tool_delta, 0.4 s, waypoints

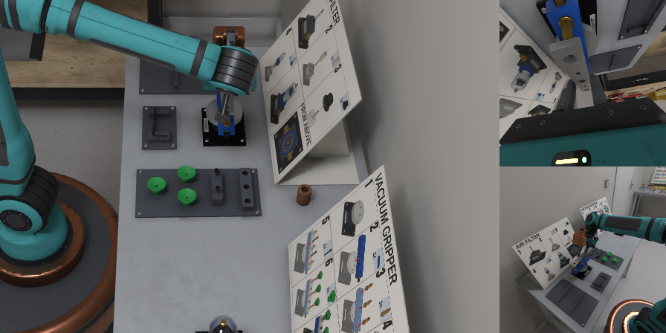R 32 1232 1361, -4 76 65, -100 0 -7, 27. Camera 1370, 5 74 67, 100 -7 0

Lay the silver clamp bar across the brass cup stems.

R502500505499500501473
